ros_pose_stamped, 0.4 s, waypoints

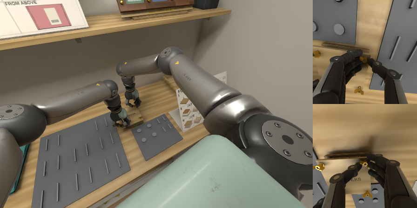R 666 -214 71, 0 0 -100, -10 -99 0, 14, tips 0 -16 145, 23 14 146, 0 15 147, -23 14 147. L 558 -80 69, 0 0 -100, 3 100 0, 14, tips 0 17 145, 23 -15 147, 0 -15 147, -23 -15 146. Base. Head -34 49. Camera 122 -45 705, 54 -37 -75, -56 -83 0
right_pose: {position: {x: 0.6658, y: -0.2143, z: 0.0706}, orientation: {x: -0.999, y: 0.050, z: 0.001, w: 0.002}}
right_gripper: {position: 0.0138}
right_thumb: {thumb_x: 0.0000, thumb_y: -0.0164, thumb_z: 0.1452}
right_index: {index_x: 0.0230, index_y: 0.0139, index_z: 0.1464}
right_middle: {middle_x: 0.0000, middle_y: 0.0151, middle_z: 0.1468}
right_ring: {ring_x: -0.0230, ring_y: 0.0143, ring_z: 0.1465}
left_pose: {position: {x: 0.5584, y: -0.0801, z: 0.0693}, orientation: {x: 0.015, y: 1.000, z: 0.000, w: 0.000}}
left_gripper: {position: 0.0136}
left_thumb: {thumb_x: 0.0000, thumb_y: 0.0166, thumb_z: 0.1452}
left_index: {index_x: 0.0230, index_y: -0.0145, index_z: 0.1469}
left_middle: {middle_x: 0.0000, middle_y: -0.0147, middle_z: 0.1470}
left_ring: {ring_x: -0.0230, ring_y: -0.0146, ring_z: 0.1465}
base: {forward: 0.0000, left: 0.0000, turn_left: 0.000}
head: {pan: -0.593, tilt: 0.850}

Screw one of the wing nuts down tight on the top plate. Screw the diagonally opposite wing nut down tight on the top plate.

right_pose: {position: {x: 0.6658, y: -0.2140, z: 0.0710}, orientation: {x: -0.980, y: 0.198, z: 0.000, w: 0.003}}
right_gripper: {position: 0.0000}
right_thumb: {thumb_x: 0.0000, thumb_y: -0.0134, thumb_z: 0.1441}
right_index: {index_x: 0.0230, index_y: 0.0129, index_z: 0.1464}
right_middle: {middle_x: 0.0000, middle_y: 0.0131, middle_z: 0.1467}
right_ring: {ring_x: -0.0230, ring_y: 0.0124, ring_z: 0.1465}
left_pose: {position: {x: 0.5587, y: -0.0800, z: 0.0698}, orientation: {x: 0.163, y: 0.987, z: 0.002, w: 0.003}}
left_gripper: {position: 0.0000}
left_thumb: {thumb_x: 0.0000, thumb_y: 0.0111, thumb_z: 0.1432}
left_index: {index_x: 0.0230, index_y: -0.0112, index_z: 0.1460}
left_middle: {middle_x: 0.0000, middle_y: -0.0116, middle_z: 0.1460}
left_ring: {ring_x: -0.0230, ring_y: -0.0126, ring_z: 0.1461}
head: {pan: -0.591, tilt: 0.850}
